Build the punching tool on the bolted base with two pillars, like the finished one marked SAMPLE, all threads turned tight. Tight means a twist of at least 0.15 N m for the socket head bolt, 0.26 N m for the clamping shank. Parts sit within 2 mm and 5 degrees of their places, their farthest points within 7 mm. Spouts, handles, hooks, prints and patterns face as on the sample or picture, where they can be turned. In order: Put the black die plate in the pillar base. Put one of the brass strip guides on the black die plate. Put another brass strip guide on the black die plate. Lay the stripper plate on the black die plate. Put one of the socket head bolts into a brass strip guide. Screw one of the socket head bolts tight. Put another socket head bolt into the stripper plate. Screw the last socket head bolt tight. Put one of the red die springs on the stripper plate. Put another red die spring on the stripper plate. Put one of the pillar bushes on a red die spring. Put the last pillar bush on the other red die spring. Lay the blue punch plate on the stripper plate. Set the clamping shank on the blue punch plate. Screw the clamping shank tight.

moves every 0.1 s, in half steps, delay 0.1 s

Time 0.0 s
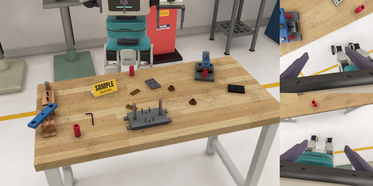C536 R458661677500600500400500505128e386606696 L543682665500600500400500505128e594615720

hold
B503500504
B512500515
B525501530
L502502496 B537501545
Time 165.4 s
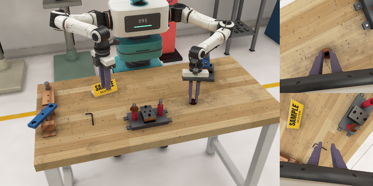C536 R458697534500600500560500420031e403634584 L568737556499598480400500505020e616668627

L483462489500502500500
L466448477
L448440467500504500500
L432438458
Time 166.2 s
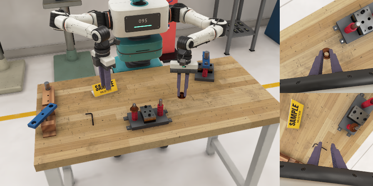C536 R458697534500600500560500420031e403634584 L548717543499598481400501509021e599658611

L418448448498504501500
L423464452498504501500
L434480457497504499500
L452496467497504499500
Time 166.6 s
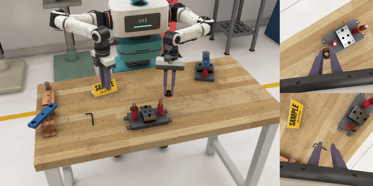C536 R458697534500600500560500420031e403634584 L532707534498598481401500512021e579652602

L470508479
L486510490
L495508496
hold
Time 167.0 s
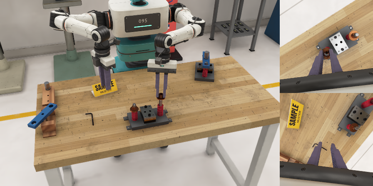C536 R458697534500600500560500420031e403634584 L523707528498598480401501514021e570652600

hold
hold
hold
L501504502501500502500
L501508502
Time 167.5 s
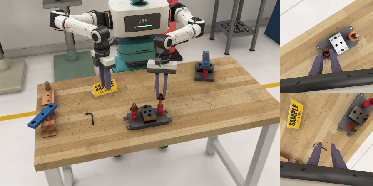C536 R458697534500600500560500420031e403634584 L522707527498598480401500514021e570653600

L500512500
L500518500
L500522500
L501524502
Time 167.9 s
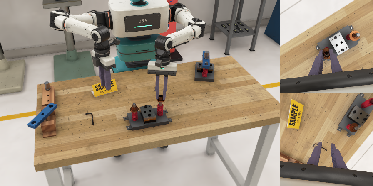C536 R458697534500600500560500420031e403634584 L522710527497598480401500514021e570654600

L501524502
L501524502
L501522502
L501516502
